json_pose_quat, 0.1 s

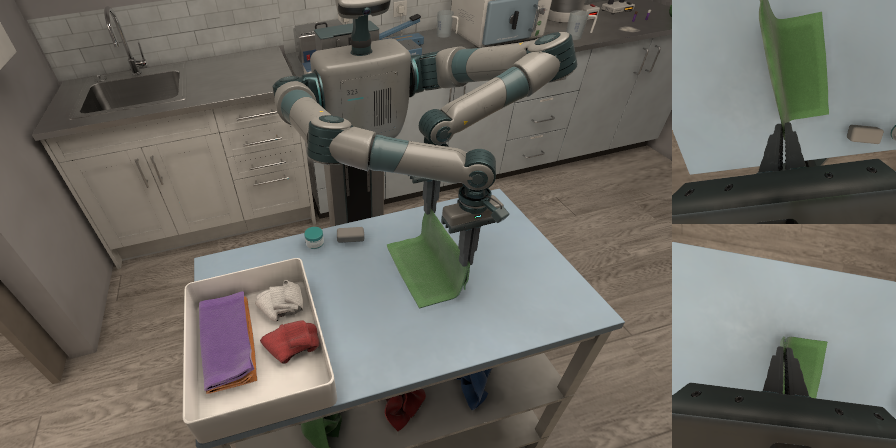R 714 55 969, 6 0 -100, 0 -100 0, 4. L 501 54 969, 0 1 -100, 0 -100 -1, 5. Base. Camera 1363 -393 1761, -74 15 -66, 26 96 -7
{"right": {"position": [0.714, 0.055, 0.969], "rotation": [0.000, 1.000, 0.002, 0.030], "gripper": 0.004}, "left": {"position": [0.501, 0.054, 0.969], "rotation": [0.003, -1.000, 0.002, 0.000], "gripper": 0.005}, "base": [0.000, 0.000, 0.000]}

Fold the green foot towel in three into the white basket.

{"right": {"position": [0.714, 0.014, 1.007], "rotation": [0.003, 0.999, 0.002, 0.033], "gripper": 0.000}, "left": {"position": [0.501, 0.013, 1.006], "rotation": [0.002, -1.000, 0.001, 0.001], "gripper": 0.006}}
